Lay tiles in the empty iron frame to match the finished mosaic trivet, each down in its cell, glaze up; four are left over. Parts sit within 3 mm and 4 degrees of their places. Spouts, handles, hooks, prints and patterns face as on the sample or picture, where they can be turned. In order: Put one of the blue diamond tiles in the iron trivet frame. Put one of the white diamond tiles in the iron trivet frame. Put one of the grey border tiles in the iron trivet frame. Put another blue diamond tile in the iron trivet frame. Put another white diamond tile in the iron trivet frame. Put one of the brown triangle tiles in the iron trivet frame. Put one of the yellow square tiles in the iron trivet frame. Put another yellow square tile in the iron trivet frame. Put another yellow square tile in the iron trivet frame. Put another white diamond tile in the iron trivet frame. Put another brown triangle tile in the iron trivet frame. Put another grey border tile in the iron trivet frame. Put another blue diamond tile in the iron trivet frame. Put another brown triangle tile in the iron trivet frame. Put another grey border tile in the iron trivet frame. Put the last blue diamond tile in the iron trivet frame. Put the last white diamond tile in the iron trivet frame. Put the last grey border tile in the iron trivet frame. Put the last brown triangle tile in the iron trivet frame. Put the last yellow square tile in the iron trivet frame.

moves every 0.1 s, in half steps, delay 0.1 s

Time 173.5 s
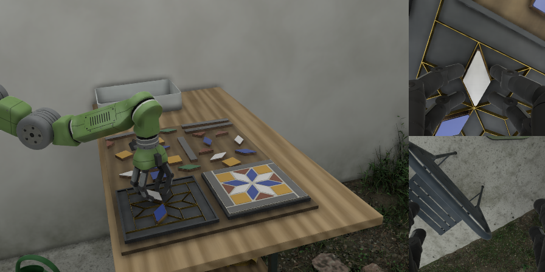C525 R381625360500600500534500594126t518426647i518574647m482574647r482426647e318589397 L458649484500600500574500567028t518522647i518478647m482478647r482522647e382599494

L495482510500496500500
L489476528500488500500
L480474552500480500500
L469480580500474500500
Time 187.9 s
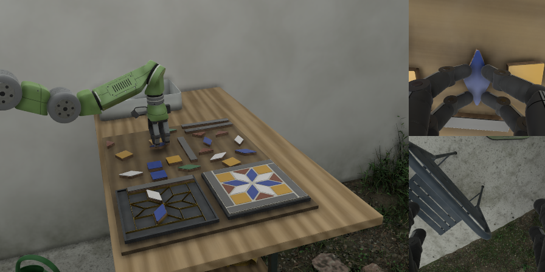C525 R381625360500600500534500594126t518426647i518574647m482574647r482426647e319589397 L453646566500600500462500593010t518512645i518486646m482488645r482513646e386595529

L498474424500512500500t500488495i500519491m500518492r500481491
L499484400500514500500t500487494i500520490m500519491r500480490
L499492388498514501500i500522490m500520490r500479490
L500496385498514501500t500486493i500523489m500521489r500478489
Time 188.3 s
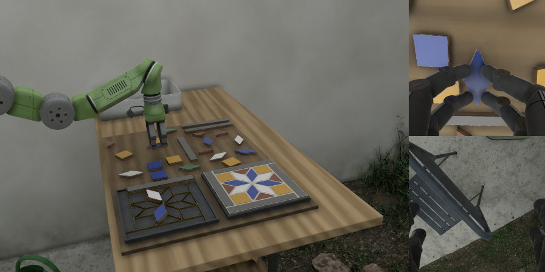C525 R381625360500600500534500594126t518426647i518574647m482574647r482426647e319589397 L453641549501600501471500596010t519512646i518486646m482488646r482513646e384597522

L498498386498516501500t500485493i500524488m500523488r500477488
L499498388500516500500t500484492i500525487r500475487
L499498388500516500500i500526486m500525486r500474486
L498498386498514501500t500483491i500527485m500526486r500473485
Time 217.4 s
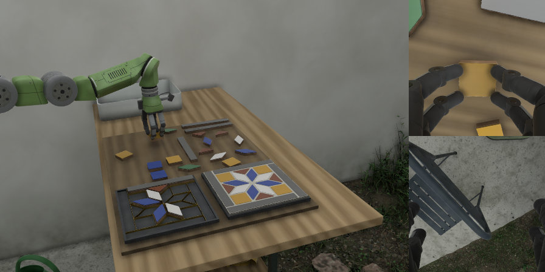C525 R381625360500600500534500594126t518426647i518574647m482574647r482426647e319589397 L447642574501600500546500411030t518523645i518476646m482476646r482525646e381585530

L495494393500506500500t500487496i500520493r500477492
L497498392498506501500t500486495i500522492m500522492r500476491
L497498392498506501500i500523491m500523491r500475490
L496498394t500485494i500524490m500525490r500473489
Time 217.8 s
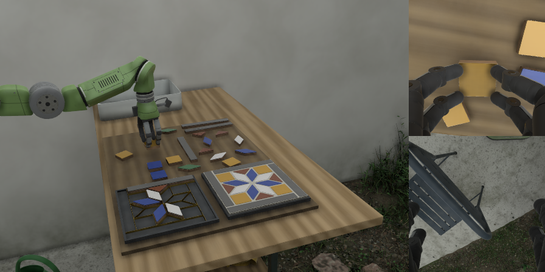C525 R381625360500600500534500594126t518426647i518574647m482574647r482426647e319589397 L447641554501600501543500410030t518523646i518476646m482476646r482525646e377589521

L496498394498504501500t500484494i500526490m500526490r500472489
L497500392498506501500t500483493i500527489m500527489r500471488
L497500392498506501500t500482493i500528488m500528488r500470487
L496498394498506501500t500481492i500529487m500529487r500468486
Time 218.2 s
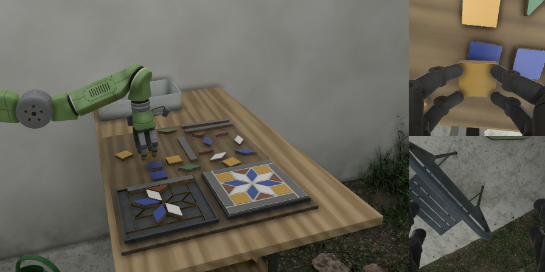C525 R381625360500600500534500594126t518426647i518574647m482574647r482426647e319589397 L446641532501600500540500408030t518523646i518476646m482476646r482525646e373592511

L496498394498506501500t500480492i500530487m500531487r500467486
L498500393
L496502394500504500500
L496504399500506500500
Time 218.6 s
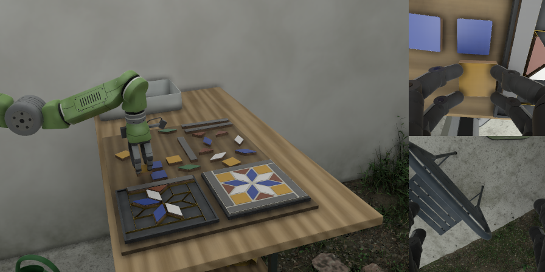C525 R381625360500600500534500594126t518426647i518574647m482574647r482426647e319589397 L446641509500600500536500407030t518522646i518476646m482476646r482525646e370593503

L494508407497506499500
L496508425497506499500t500481492i500529487m500530487r500469486
L497506450m500529487
L499502472
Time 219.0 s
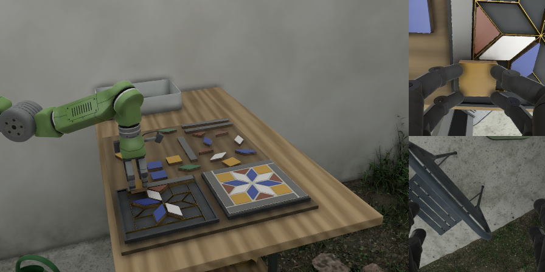C525 R381625360500600500534500594126t518426647i518574647m482574647r482426647e319589397 L445643489500600501532500405030t518522646i518476646m482476646r482525646e370595497

L498502489
hold
hold
hold
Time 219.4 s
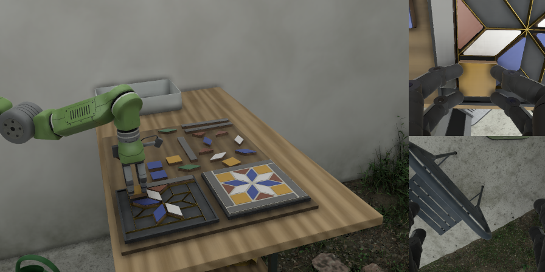C525 R381625360500600500534500594126t518426647i518574647m482574647r482426647e319589397 L445644485500600500532500405030t518522646i518476646m482476646r482525646e370595496

hold
L498508501500502500500
L497518502
L497518502
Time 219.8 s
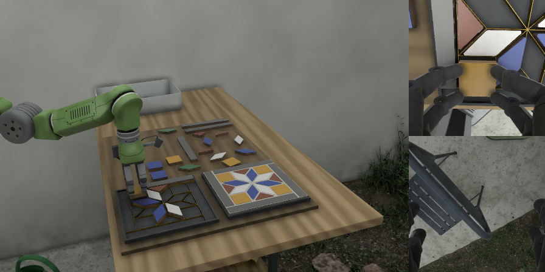C525 R381625360500600500534500594126t518426647i518574647m482574647r482426647e319589397 L445644485500600500531500405030t518522646i518476646m482476646r482525646e370595496

L497514502
L498508501
hold
hold
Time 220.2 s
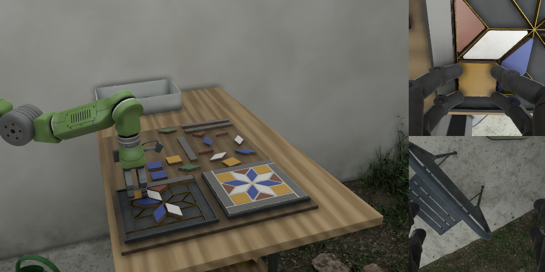C525 R381625360500600500534500594126t518426647i518574647m482574647r482426647e319589397 L445648486500600500531500405030t518522646i518476646m482476646r482525646e370597496

hold
Lt500484493i500526489m500527488r500472488
Lt500494498i500513496m500513495r500485495
Lt500506501i500496500m500496500r500502500
Lt500511501i500490500m500490500r500508500
Lt500512501i500488501m500488501r500509500
Lt500506501i500492501m500492501
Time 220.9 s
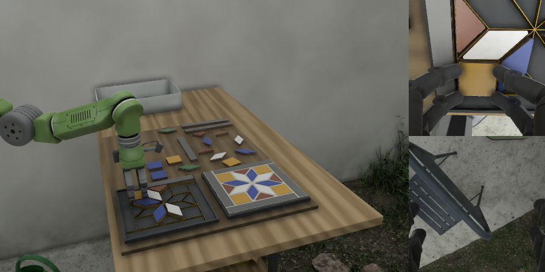C525 R381625360500600500534500594126t518426647i518574647m482574647r482426647e319589397 L445648486500600500531500405038t518528646i518473646m482473646r482527646e370597496

Lt500501500i500498500r500503500
hold
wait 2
L498496501
L498490501
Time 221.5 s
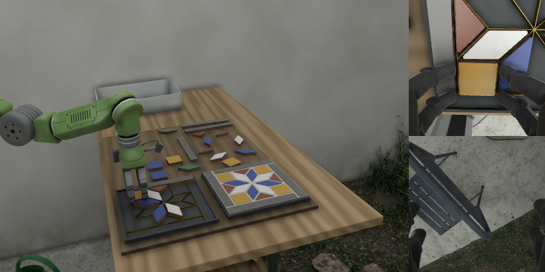C525 R381625360500600500534500594126t518426647i518574647m482574647r482426647e319589397 L445648486500600500531500405050t518533647i518467646m482467647r482534646e370597496

L496482509500498500500
L490476525500494500500m500501500
L479476550500488500500
L471484579500484500500
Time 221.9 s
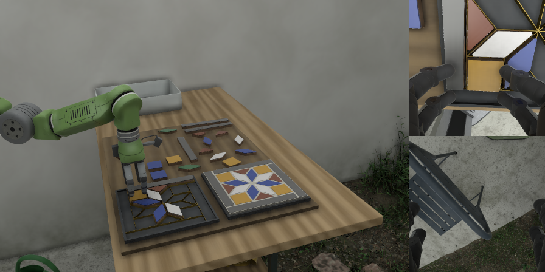C525 R381625360500600500534500594126t518426647i518574647m482574647r482426647e319589397 L444644489500600500534500406050t518533647i518467646m482466647r482534646e369596497

L466490596500484500500
L464496602500484500500
L464498602500482500500
L464500602501482502500
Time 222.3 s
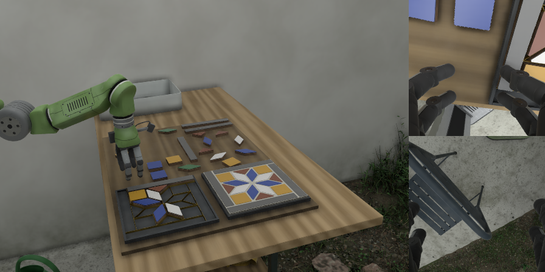C525 R381625360500600500534500594126t518426647i518574647m482574647r482426647e319589397 L437642509501600499545499411050t518533647i518467646m482467647r482534646e362596502

L464500602501482502500
L463500600501482502500
L464500602503482501500
L464504602503484501500
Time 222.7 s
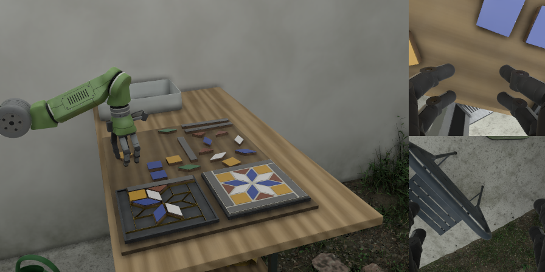C525 R381625360500600500534500594126t518426647i518574647m482574647r482426647e319589397 L430642531500600499557499418050t518533647i518467646m482467647r482534646e358596508

L466510596502484499500
L469514587502482499500
L476514571503484501500
L481512549501488502500
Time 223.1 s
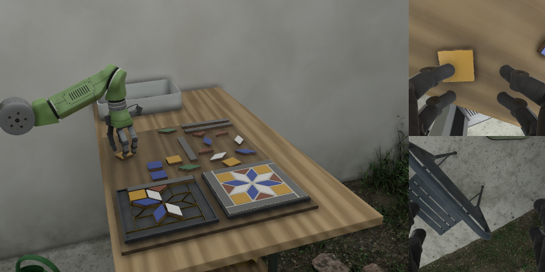C525 R381625360500600500534500594126t518426647i518574647m482574647r482426647e319589397 L423645551501600499567499426050t518533647i518467646m482467647r482534646e357596513

L489506528500492500500
hold
hold
hold
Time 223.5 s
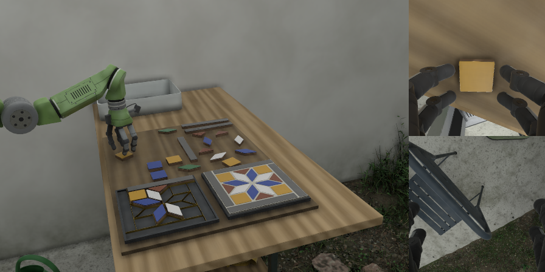C525 R381625360500600500534500594126t518426647i518574647m482574647r482426647e319589397 L421646556500600499570499429050t518533647i518467646m482467647r482534646e358597516

L497498499
L497502499
L494510499503500501500
L493520497
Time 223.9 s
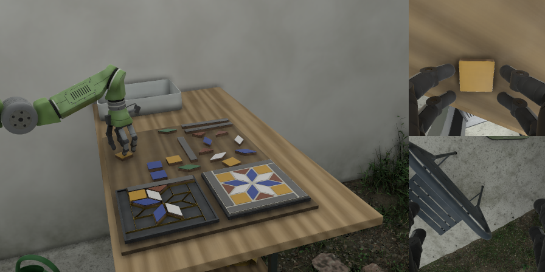C525 R381625360500600500534500594126t518426647i518574647m482574647r482426647e319589397 L421647556500600500570500429050t518533647i518467646m482467647r482534646e357597515

L493520497
L497516499
L498508501
hold
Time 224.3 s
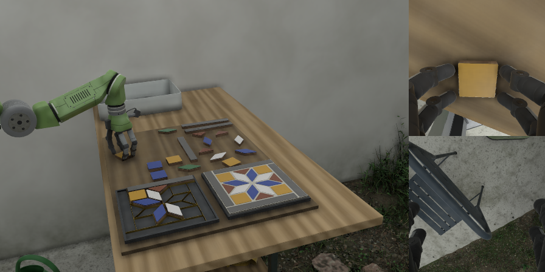C525 R381625360500600500534500594126t518426647i518574647m482574647r482426647e319589397 L421651556500600501570501429050t518533647i518467646m482467647r482534646e357599515

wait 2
Lt500495500i500505500m500506499r500495500
Lt500489500i500511500m500511499r500489500
Lt500496499i500505499m500506499r500494499
Lt500496498i500507498m500508498r500493498
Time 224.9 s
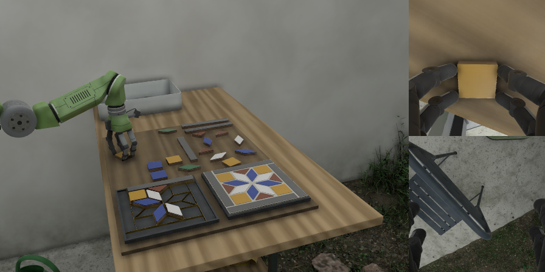C525 R381625360500600500534500594126t518426647i518574647m482574647r482426647e319589397 L421651556500600501570501429042t518529647i518471646m482471646r482530647e356599515

Li500507498
hold
Lt500496500i500506499m500507499r500493499
Lt500495500i500506499m500507499r500492499
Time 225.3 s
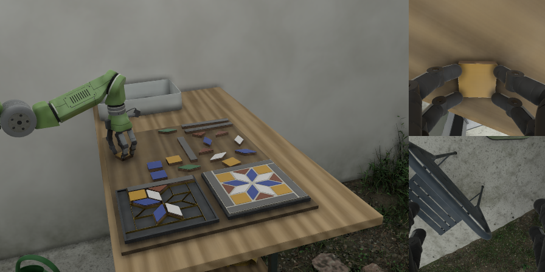C525 R381625360500600500534500594126t518426647i518574647m482574647r482426647e319589397 L421651556500600501570501429034t518526645i518476645m482476645r482526645e357599515

L499502498t500495500i500508499m500508499r500491499
Lt500496499i500509498m500510498r500490498
L497490499t500495498i500510497m500511497r500488497
L497470499t500494498i500512496m500512496r500487496
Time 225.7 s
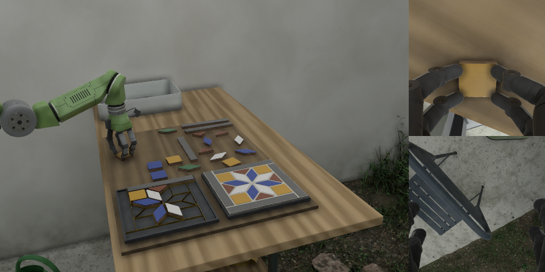C525 R381625360500600500534500594126t518426647i518574647m482574647r482426647e319589397 L421650556500600501570501429031t518523645i518476646m482476646r482526646e357599515

L502458492500496500500t500493498i500513496m500514496r500485496
L506460475500488500500t500492497i500514495m500515495r500484495
L513470449500482500500t500491497i500515495m500516495r500483495
L524478421500476500500t500490497i500517495m500517494r500481494
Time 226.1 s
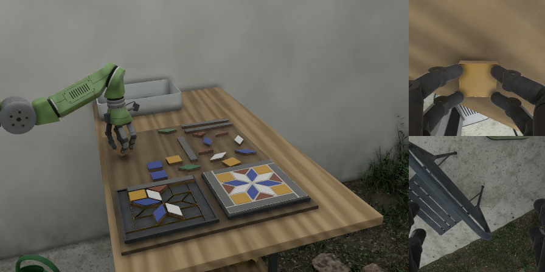C525 R381625360500600500534500594126t518426647i518574647m482574647r482426647e319589397 L422643553500600501574501433031t518523645i518476645m482477646r482526646e357596514

L530488404500472500500t500489496i500518494m500519493r500480493
L532492400499470498500t500488496i500519493m500520493r500479493
L532498400499470498500t500487495i500521492m500521492r500477492
L531500401497470499500t500486495i500522492m500522491r500476491
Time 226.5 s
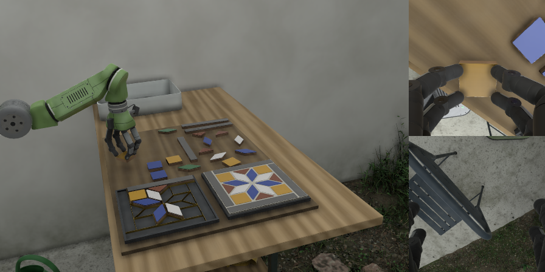C525 R381625360500600500534500594126t518426647i518574647m482574647r482426647e319589397 L429641533500600501586501449030t518523645i518477646m482477646r482526646e358597509

L532498403497470499500i500523491m500524491r500475491
L532498403497470499500t500485494i500524490m500525490r500473490
L533498402500470500500t500484494i500525490m500526489r500472489
L531498401500470500500t500483493i500527489m500527488r500471488
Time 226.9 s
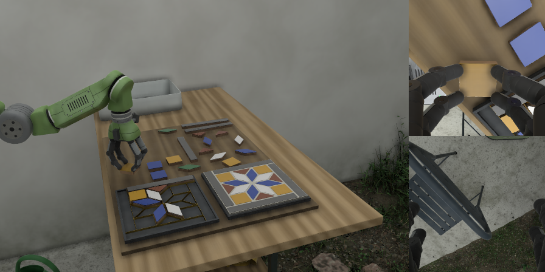C525 R381625360500600500534500594126t518426647i518574647m482574647r482426647e319589397 L436641512500600501595500470030t518523645i518477646m482477646r482526646e361599504

L531498401499472498500t500482493i500528488m500529487r500470488
L531498401497472499500t500481492i500529487m500530487r500469487
L532498403497470499500t500480492i500530487m500531486r500467486
L532496403499470498500t500479491i500531486m500532485r500466485
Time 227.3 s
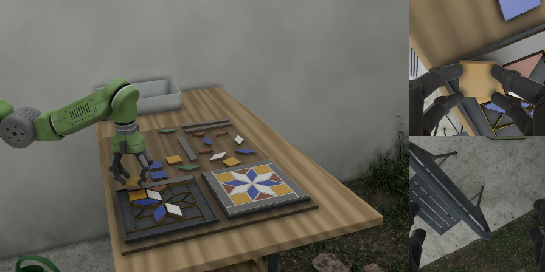C525 R381625360500600500534500594126t518426647i518574647m482574647r482426647e319589397 L443641490499600501600501491030t518523645i518477646m482477646r482526646e369600498

L532498403499470498500i500532485m500533484r500465484
L531502401497470499500t500478490i500534484m500534483r500464484
L529504407497470499500t500477490i500535483m500535482r500463483
L527506415499472498500
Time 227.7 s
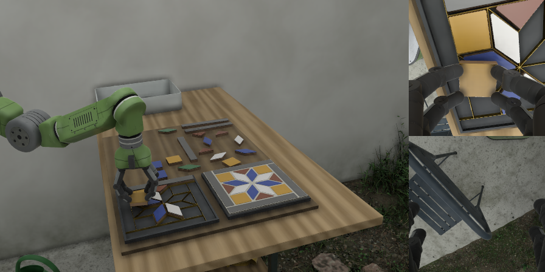C525 R381625360500600500534500594126t518426647i518574647m482574647r482426647e319589397 L450642469499600501599501513030t518523645i518477646m482477646r482526646e378599489

L522508432499474498500
L514506454499480498500
L509502476499486498500
L502500492
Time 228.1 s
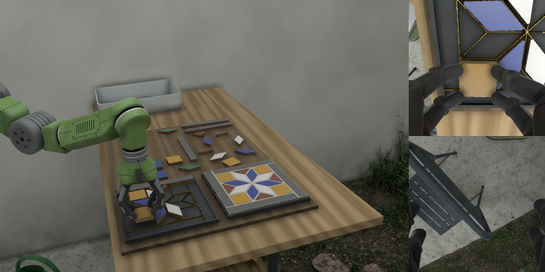C525 R381625360500600500534500594126t518426647i518574647m482574647r482426647e318589397 L455643456500600501595500530030t518523645i518477646m482477646r482526646e384597482

hold
hold
hold
hold
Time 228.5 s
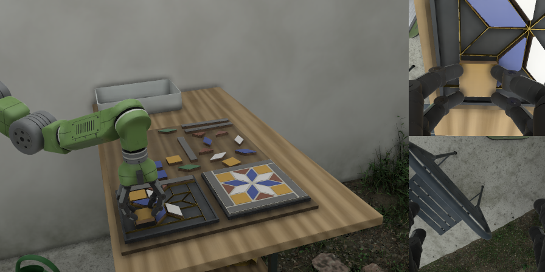C525 R381625360500600500534500594126t518426647i518574647m482574647r482426647e318589397 L455644455500600500595500531030t518523645i518477646m482477646r482526646e384597482

hold
L499498503
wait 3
L497508502
L497518502499502498500
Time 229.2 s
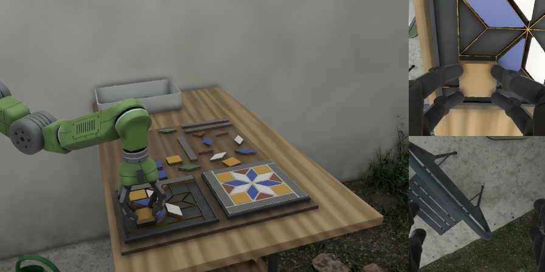C525 R381625360500600500534500594126t518426647i518574647m482574647r482426647e318589397 L455644455500600500595500531030t518523645i518477646m482477646r482526646e384597482

L497520502
L498514501
hold
hold
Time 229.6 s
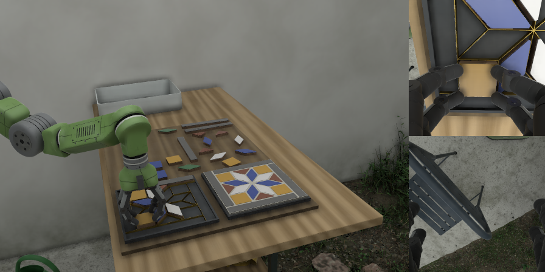C525 R381625360500600500534500594126t518426647i518574647m482574647r482426647e318589397 L455648456500600500595500530030t518523645i518477646m482477646r482526646e384599482

L498498501
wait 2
Lt500484494i500525490m500526489r500472489
Lt500499499i500506498m500506498r500491498
Lt500509501i500492501m500492501r500506501
Lt500511501i500489501m500489501r500508501
Lt500510501i500488501m500488501r500509501
